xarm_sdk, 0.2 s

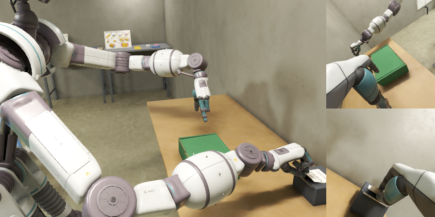R 961 -282 106, 65 1 -76, 76 0 65, 0, tips 21 48 153, 25 66 155, 9 55 81. L 734 189 166, 1 5 -100, -4 100 5, 77, tips 21 8 153, 21 -123 155, 9 -55 92. Base. Camera 386 -996 666, 13 93 -36, 99 -16 -5
right.set_servo_cartesian([961.2, -282.0, 106.4, 139.8, -0.5, 90.6])
right.set_gripper_position(0)
right.move_thumb(21.4, 48.4, 152.8)
right.move_index(24.9, 65.9, 154.7)
right.move_middle(8.6, 55.0, 81.2)
left.set_servo_cartesian([733.9, 188.7, 166.2, 177.4, 0.5, -177.7])
left.set_gripper_position(548)
left.move_thumb(21.1, 8.4, 153.4)
left.move_index(21.2, -122.6, 154.9)
left.move_middle(8.9, -54.8, 92.5)
base.move(0.0, 0.0, 0.0)

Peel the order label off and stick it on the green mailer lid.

right.set_servo_cartesian([971.4, -282.4, 133.4, 139.9, -0.4, 90.6])
right.move_thumb(22.2, 52.2, 151.6)
right.move_index(25.6, 61.2, 153.3)
right.move_middle(8.7, 55.3, 81.0)
left.set_servo_cartesian([733.8, 188.9, 166.1, 177.4, 0.5, -177.7])
left.move_thumb(21.2, 8.4, 153.4)
left.move_index(21.1, -124.3, 154.9)
left.move_middle(8.9, -54.8, 92.6)
base.move(0.0, 0.2, 0.0)
